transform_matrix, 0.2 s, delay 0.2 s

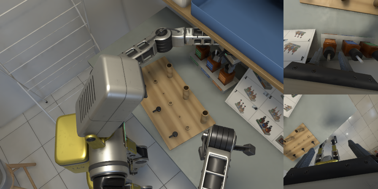R 380 -138 1209, 0 0 -100, 0 -100 0, 110. L 587 320 1007, 0 0 -100, -28 96 0, 51. Base. Camera 242 -325 2049, -6 48 -88, 98 -12 -13
right matrix: 1.000 -0.001 0.000 0.380 -0.001 -1.000 0.001 -0.138 0.000 -0.001 -1.000 1.209; gripper: 0.110
left matrix: -0.961 -0.276 0.001 0.587 -0.276 0.961 -0.003 0.320 0.000 -0.004 -1.000 1.007; gripper: 0.051
base: 0.000 0.000 0.000

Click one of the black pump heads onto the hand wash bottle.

right matrix: 1.000 -0.001 0.000 0.379 -0.001 -1.000 0.001 -0.138 0.000 -0.001 -1.000 1.209
left matrix: -0.949 -0.314 -0.015 0.494 -0.314 0.949 -0.008 0.323 0.016 -0.003 -1.000 1.006; gripper: 0.048
